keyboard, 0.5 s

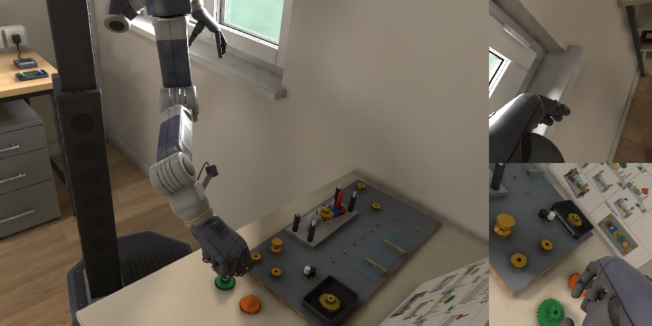R 10 630 593, 0 100 0, 90 0 -43, 15, tips 17 26 106, 17 68 108, 6 44 74, -10 40 66, -21 39 60. L -107 419 1399, -17 98 -1, -98 -17 -7, 96, tips 15 12 123, 21 -106 124, 4 -106 125, -13 -107 122, -28 -104 102. Base. Camera 671, 4 53 85, 100 -8 0

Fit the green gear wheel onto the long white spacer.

R> d1 f18 q1
